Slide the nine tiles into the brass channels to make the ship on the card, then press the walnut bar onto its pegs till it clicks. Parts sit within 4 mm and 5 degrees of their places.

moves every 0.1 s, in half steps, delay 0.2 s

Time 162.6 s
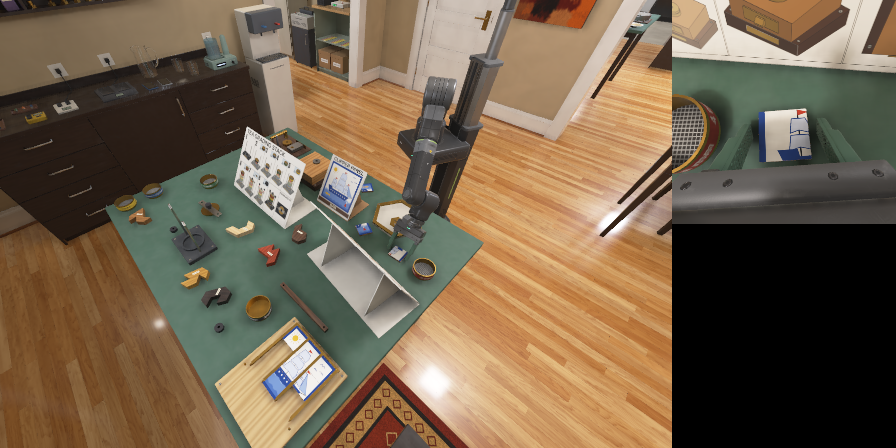C547 R557724417460580454425500566075e586602500

hold
hold
hold
hold
R501492502
R501460504498500501492
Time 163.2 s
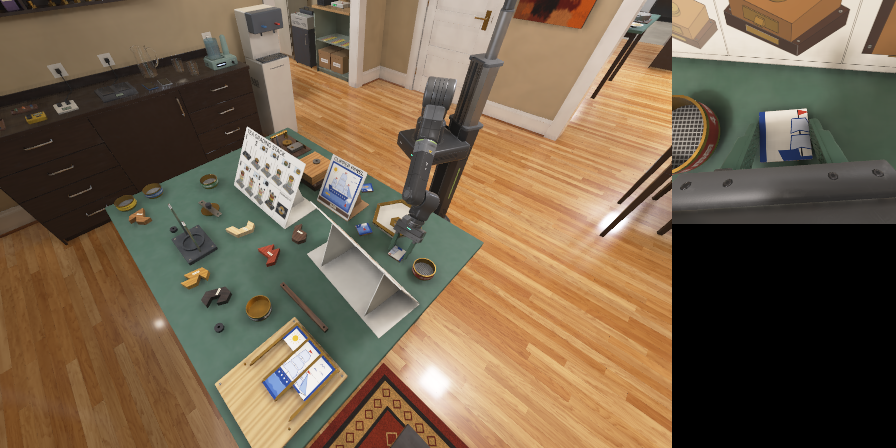C547 R557724417460580455425500566057e586602500

R503428508495496504500
R508414523491486512500
R511420538490474520500
R519432553493464522500
R523442566493460517500
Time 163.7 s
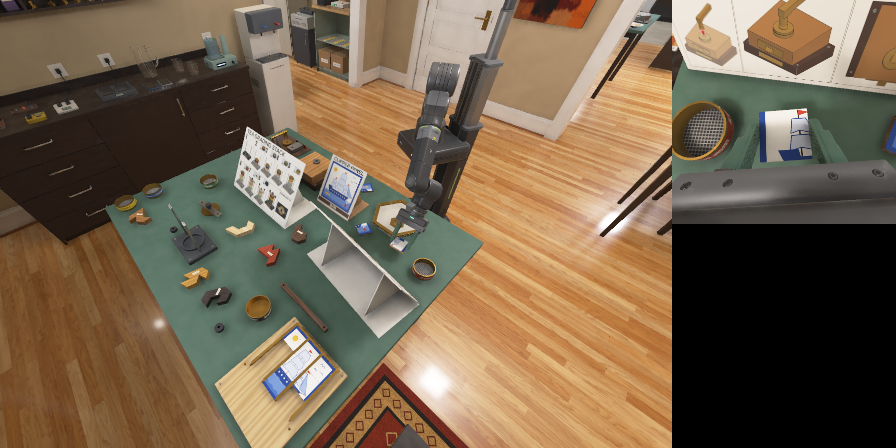C547 R558708421459574446418497557057e589588509

R529444583492466501500
R535442598491474486500
R537440606491478480500
R537442606491476480500
R535450594497466486500
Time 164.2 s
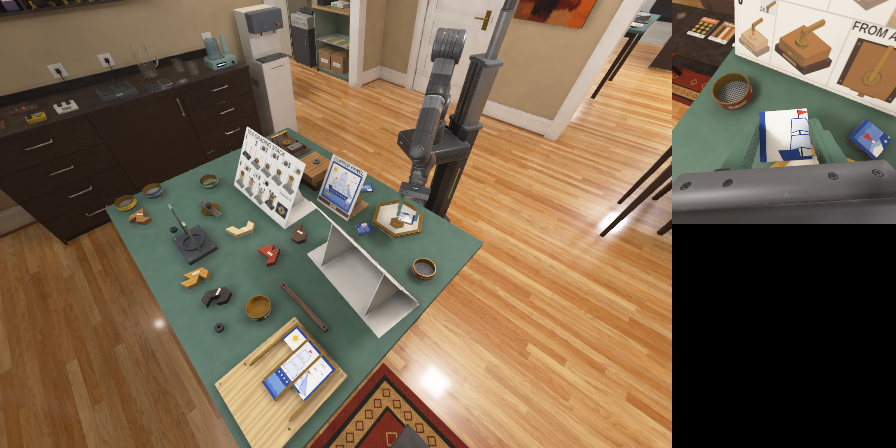C547 R566691443478568430405502531057e591568528

R530460579504458499500
R526468569511456507500
R523468566516456509500
R520470563520458510500
R516474558521464512500
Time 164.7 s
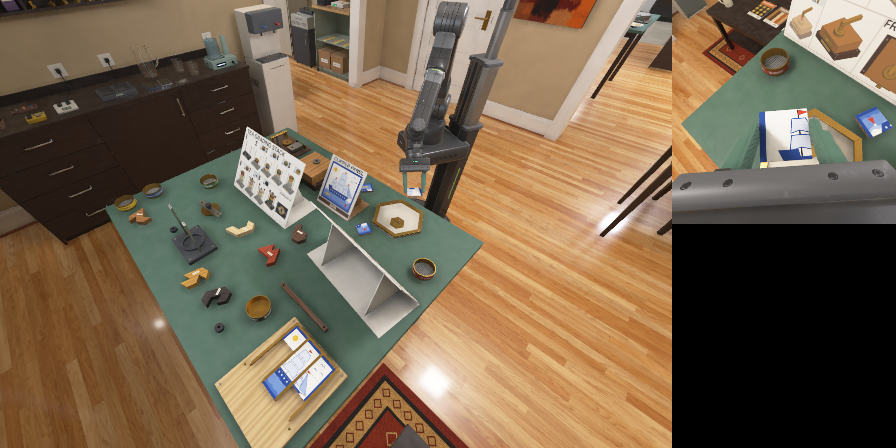C547 R575680465507573431400504495057e596557547

R509484537514478510500
hold
R498498501500498500500
R497498499
hold
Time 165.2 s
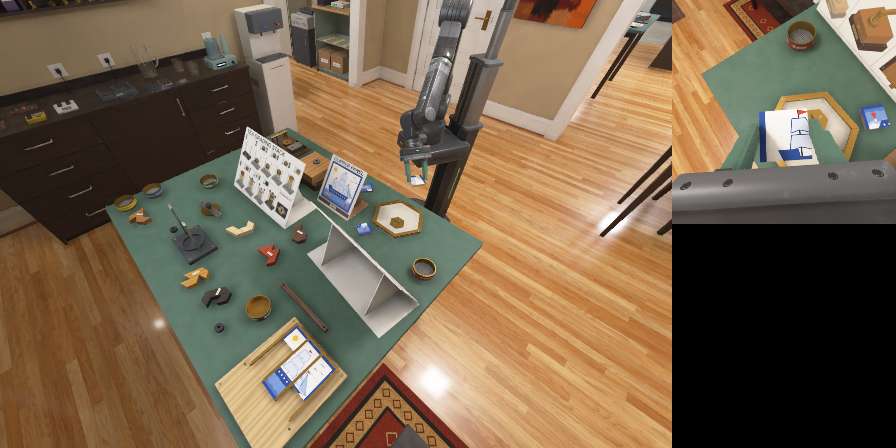C547 R577677473514580441403500477057e600553553

hold
hold
B500499500
B501496500
B503491500
B505486501
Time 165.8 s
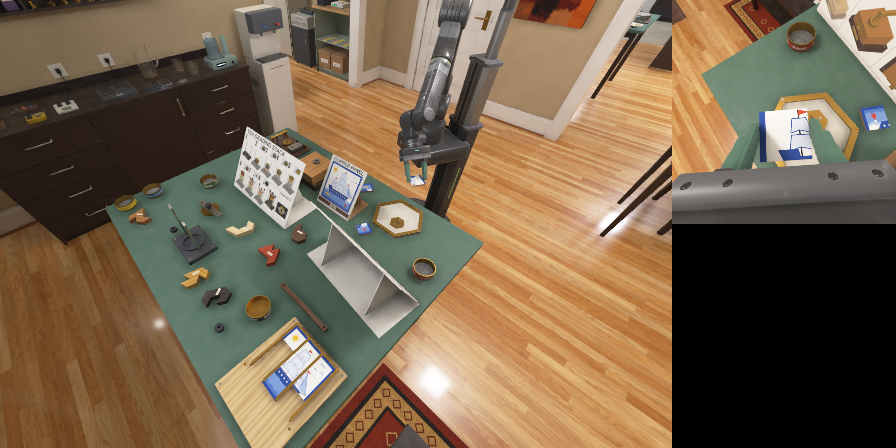C547 R577677473514580441403500477057e599553553

B507480501
B509475501
B510471502
B512467502
B513462502
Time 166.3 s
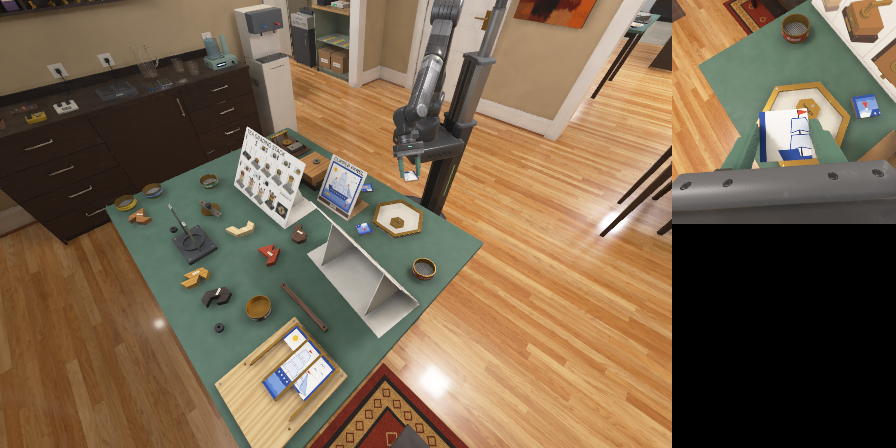C547 R570677482514580441403500477057e592553563

B515457502
B516453502
B517450503
B518447503
B520444503
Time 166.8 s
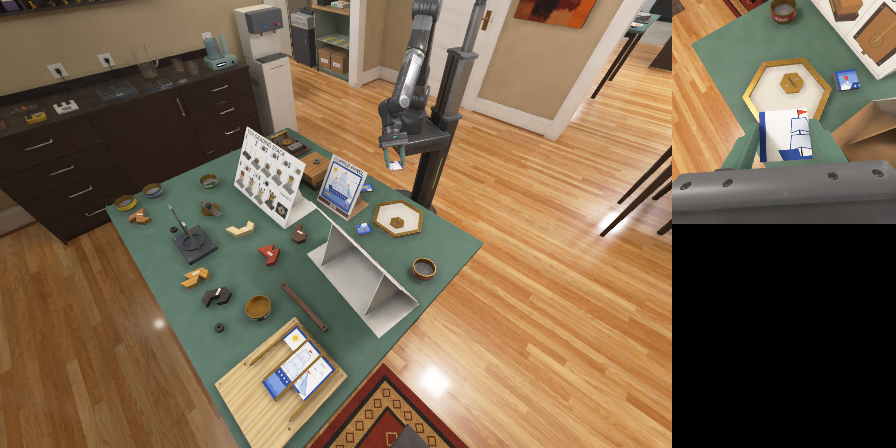C547 R556677502515580441403500476057e577553582

B521440503
B522437503
B522435503
B523434503
B524432504
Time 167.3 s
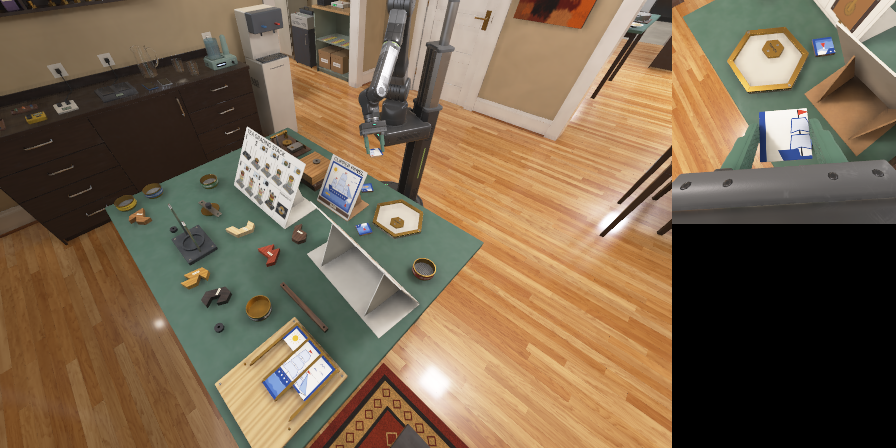C547 R535677528515580441403500475057e556553609

B524431504
B524430503
B524430503
B525429504
B525429504
